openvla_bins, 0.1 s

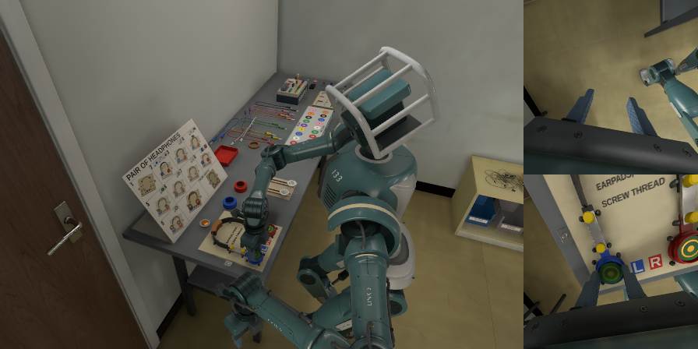R -22 264 1133, 0 79 62, 46 -55 70, 38. L -37 423 887, -1 78 62, 74 -41 53, 57. Base. Camera 950, 0 -78 -62

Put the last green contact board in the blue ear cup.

128 128 128 129 128 128 112 128 128 128 128 128 128 132 128 128 128
